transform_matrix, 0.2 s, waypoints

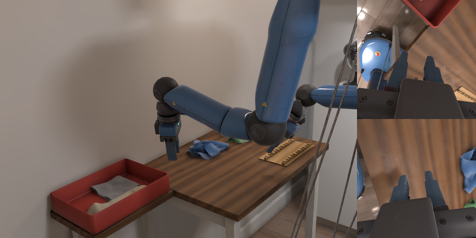R 354 -109 119, 47 34 -81, 87 0 50, 30. L 487 216 172, 11 -17 -98, 53 -82 21, 30. Base. Camera -373 1057 702, 66 -67 -33, -72 -69 -5
right matrix: -0.167 0.866 0.472 0.354 0.940 -0.005 0.342 -0.109 0.298 0.501 -0.813 0.119; gripper: 0.030
left matrix: 0.843 0.527 0.112 0.487 0.539 -0.824 -0.175 0.216 0.001 0.208 -0.978 0.172; gripper: 0.030
base: 0.000 0.000 0.000

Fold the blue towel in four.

right matrix: -0.167 0.865 0.473 0.353 0.941 -0.004 0.339 -0.108 0.295 0.502 -0.813 0.120
left matrix: 0.843 0.526 0.113 0.486 0.538 -0.824 -0.178 0.217 0.000 0.211 -0.978 0.172
base: 0.002 -0.012 0.000
